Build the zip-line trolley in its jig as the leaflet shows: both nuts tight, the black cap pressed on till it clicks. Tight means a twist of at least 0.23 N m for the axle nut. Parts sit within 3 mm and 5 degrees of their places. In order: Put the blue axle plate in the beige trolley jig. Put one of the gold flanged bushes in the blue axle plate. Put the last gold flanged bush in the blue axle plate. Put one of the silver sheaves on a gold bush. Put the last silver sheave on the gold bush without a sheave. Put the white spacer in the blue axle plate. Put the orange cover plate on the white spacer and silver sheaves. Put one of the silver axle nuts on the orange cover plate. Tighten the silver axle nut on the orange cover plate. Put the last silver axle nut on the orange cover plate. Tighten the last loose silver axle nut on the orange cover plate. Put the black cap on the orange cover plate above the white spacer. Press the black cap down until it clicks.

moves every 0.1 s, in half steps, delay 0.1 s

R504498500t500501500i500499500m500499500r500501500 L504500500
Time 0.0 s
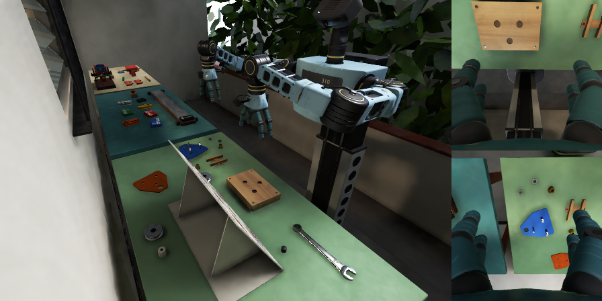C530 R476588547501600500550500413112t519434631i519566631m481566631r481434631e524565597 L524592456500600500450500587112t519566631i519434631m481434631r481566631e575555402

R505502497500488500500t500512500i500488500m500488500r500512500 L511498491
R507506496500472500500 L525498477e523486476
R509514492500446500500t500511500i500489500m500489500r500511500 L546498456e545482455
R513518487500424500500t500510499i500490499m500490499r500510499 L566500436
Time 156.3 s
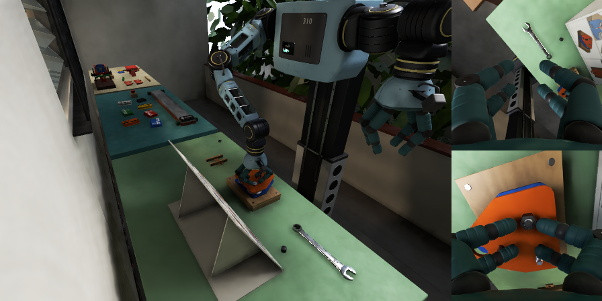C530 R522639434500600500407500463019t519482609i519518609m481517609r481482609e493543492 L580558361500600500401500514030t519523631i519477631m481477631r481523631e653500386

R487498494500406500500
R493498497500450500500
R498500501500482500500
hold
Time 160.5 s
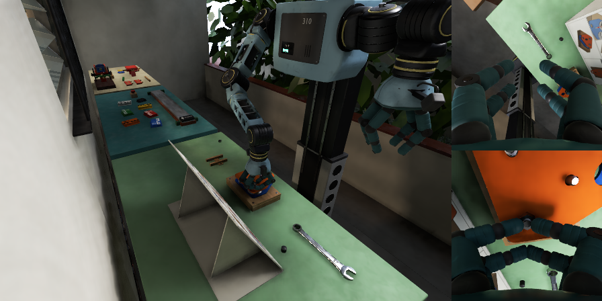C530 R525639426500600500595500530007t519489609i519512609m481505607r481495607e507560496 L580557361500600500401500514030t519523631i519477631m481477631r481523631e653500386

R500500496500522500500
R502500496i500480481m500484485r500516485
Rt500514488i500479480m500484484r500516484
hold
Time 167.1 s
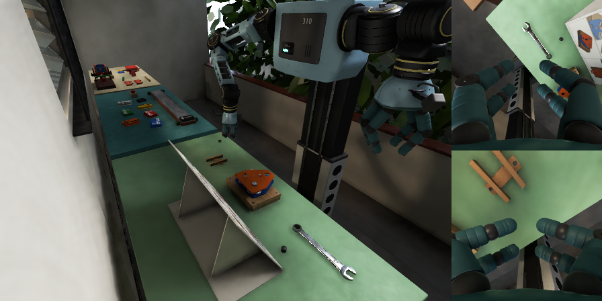C530 R500627508500600500511500599020t519482609i519518609m481518609r481483609e490531571 L580558361500600500401500514030t519523631i519477631m481477631r481523631e652500386

R468532628500416500500
R467532626501418502500
R470528617501424502500
R473526603501432502500
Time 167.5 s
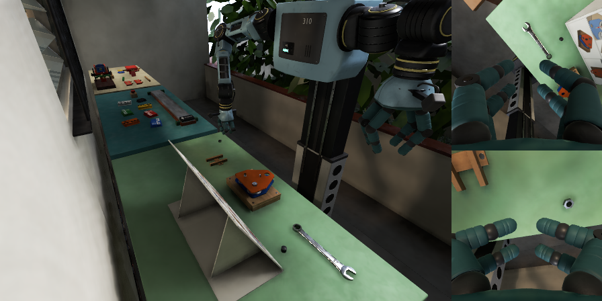C530 R495633529500600500462500593020t519482609i519518609m481518609r481483609e498523582 L580557361500600500401500514030t519523631i519477631m481477631r481523631e652500386

R479520582500444500500
R483516563500458500500
R490510540501472502500
R495504522
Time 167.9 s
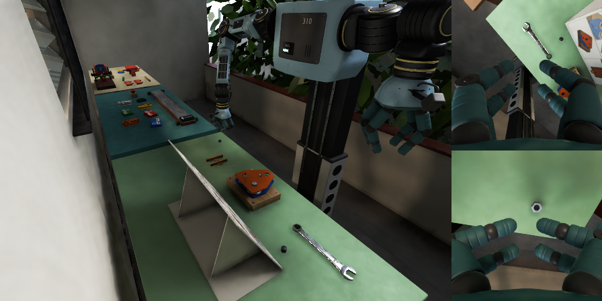C530 R491637544500600500432500574020t519482609i519518609m481518609r481483609e502519586 L580557361500600500401500514030t519523631i519477631m481477631r481523631e652500386

hold
hold
hold
R498512504500478500500
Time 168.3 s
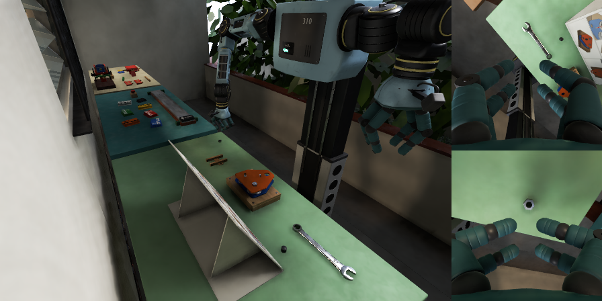C530 R491637547499600500428499569020t519482609i519518609m481518609r481483609e503518587 L580557361500600500401500514030t519523631i519477631m481477631r481523631e652500386

R494528509499458498500
R491546513501444497500
R491558513502446499500e469534470
R494560509500462500500
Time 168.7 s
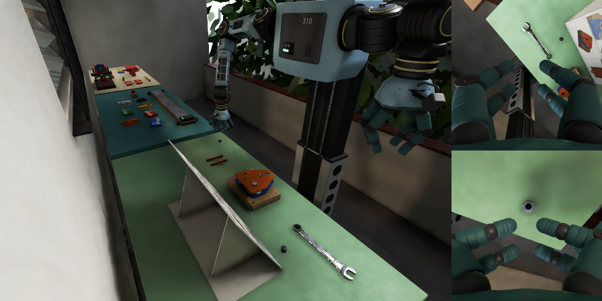C530 R490641548500600500416500555020t519482609i519518609m481518609r481483609e501520585 L580557361500600500401500514030t519523631i519477631m481477631r481523631e652500386

R496556505
R499544503
R503534501
hold
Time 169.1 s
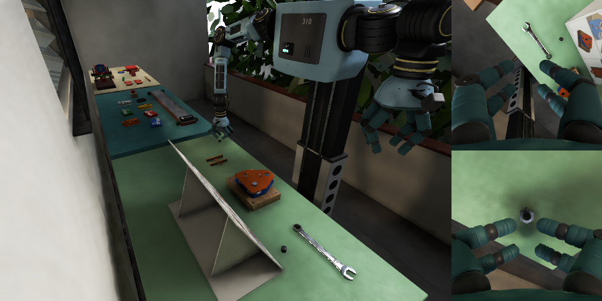C530 R489651549500600500408500540020t519482609i519518609m481518609r481483609e496526580 L580557361500600500401500514030t519523631i519477631m481477631r481523631e653500386

R503508501
R500502500
hold
hold
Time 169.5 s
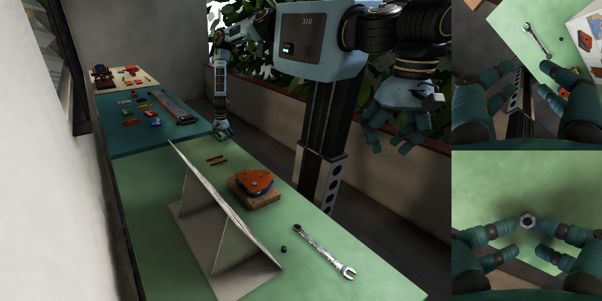C530 R489654549500600500408500540020t519482609i519518609m481518609r481483609e496528578 L580557361500600500401500514030t519523631i519477631m481477631r481523631e652500386

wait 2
Rt500505500i500495500m500495500r500505500
hold
Rt500505500m500495500r500505500
Rt500505500i500495500m500495500r500505500
Rt500505500i500495500m500495500r500505500
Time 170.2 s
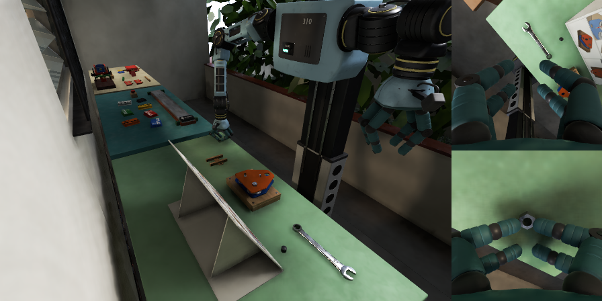C530 R489654549500600500408500540011t519487609i519514609m481513609r481487609e495528578 L580557361500600500401500514030t519523631i519477631m481477631r481523631e652500386

Rt500503500i500498500m500495500r500505500
Rt500499500i500501500m500495500r500505500
Rm500495500r500505500
Rt500502499i500497499m500499499r500501499
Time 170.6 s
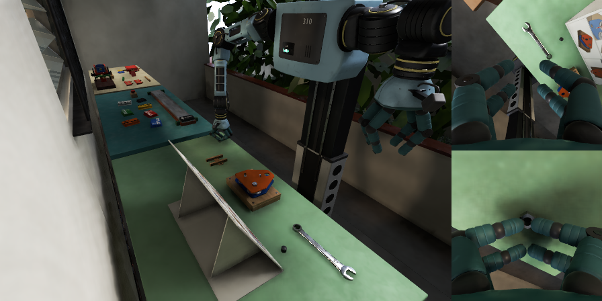C530 R489653549500600500408500540007t519489610i519512609m481508609r481492609e496528579 L580558361500600500401500514030t519523631i519477631m481477631r481523631e652500386

Rt500504498i500494497m500497497r500503497
Rt500506497i500492496m500495495r500505495
hold
R501500502
R501492502m500496497r500504497
R501482502
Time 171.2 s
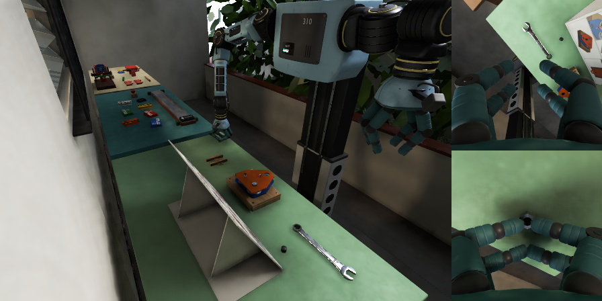C530 R489653549500600500408500540007t519489609i519512609m481506608r481494608e496528579 L580558361500600500401500514030t519523631i519477631m481477631r481523631e652500386

R502464499
R503450493500496500500
R506438477500482500500
R511430457500464500500
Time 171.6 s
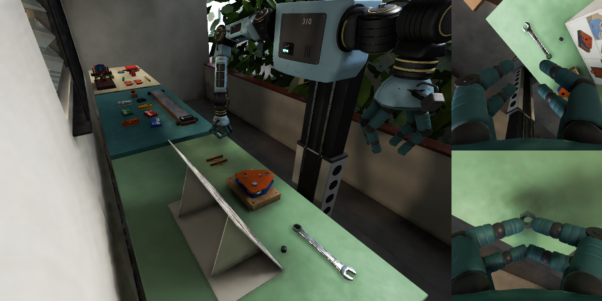C530 R489647549500600500408500539007t519490609i519513610m481506608r481494608e497525581 L580557361500600500401500514030t519523631i519477631m481477631r481523631e652500386

R517432427500446500500
R524438401500432500500t500504497i500491493
R526448381500426500500
R529456372500424500500
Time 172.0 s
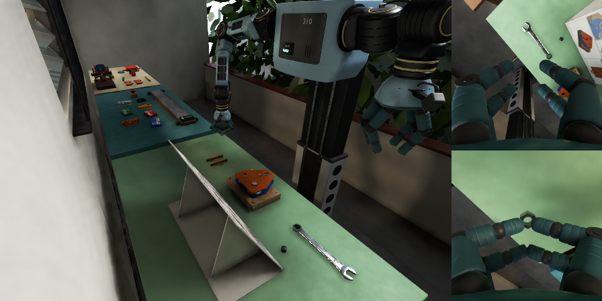C530 R492636536500600500400500508006t519490609i519512610m481506608r481494608e499521583 L580557362500600500401500514030t519523631i519477631m481477631r481523631e652500386

R529462367500424500500e444532436
R529466367500424500500e439536420
R530472369500422500500e436534408
R532476368500422500500e439536394
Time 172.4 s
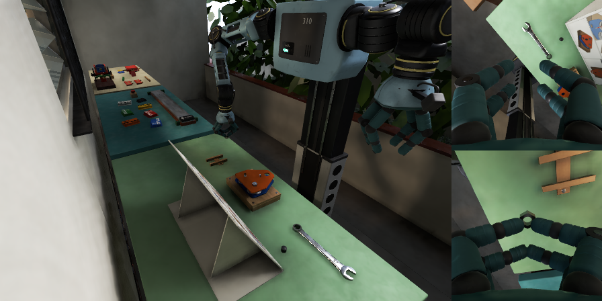C530 R496630513500600500407500464006t519490609i519512609m481506608r481494608e491526574 L580557361500600500401500514030t519523631i519477631m481477631r481523631e652500386

R532482368500424500500e443534382
R532486365497424499500e451530372
R532492365497424499500
R532498365497424499500
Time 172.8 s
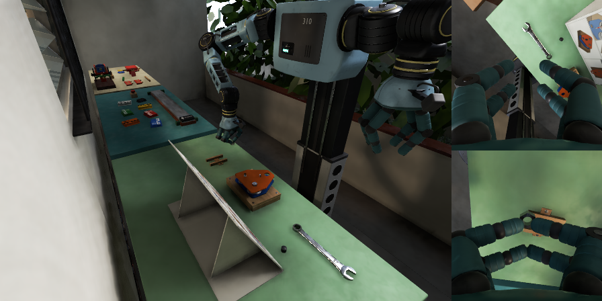C530 R501627490500600500432500427006t519490609i519512609m481506608r481494608e480532555 L580558361500600500401500514030t519523631i519477631m481477631r481523631e652500386

R530502366500424500500
R532506365500424500500
R532510368498426501500
R530512373497428499500
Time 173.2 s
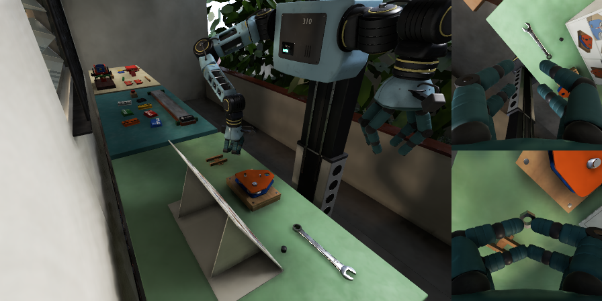C530 R505628470500600501466501406006t519490609i519512609m481506608r481494608e477536531 L580558361500600500401500514030t519523631i519477631m481477631r481523631e653500386

R526514388497434499500
R522516405497444499500
R517520430497456499500
R513520454498468501500
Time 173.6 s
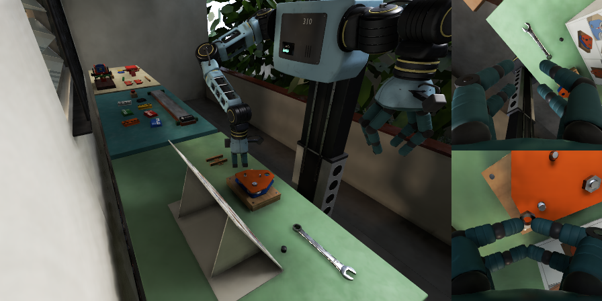C530 R509631448500600501508501400006t519490609i519512609m481506608r481494608e480538510 L580558361500600500401500514030t519523631i519477631m481477631r481523631e653500386

R506514477498482501500
R502506492
hold
hold
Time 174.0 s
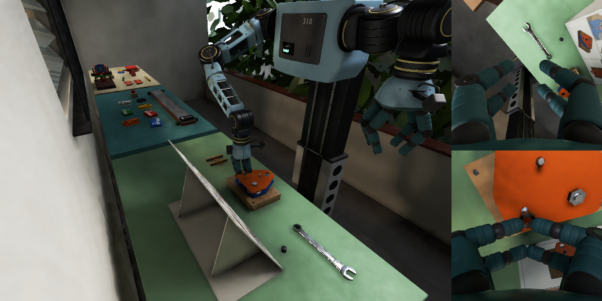C530 R510633443500600500519500402007t519489609i519512609m481506608r481494608e484540504 L580558361500600500401500514030t519523631i519477631m481477631r481523631e653500386

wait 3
R500500504
hold
hold
R500498504
hold
hold
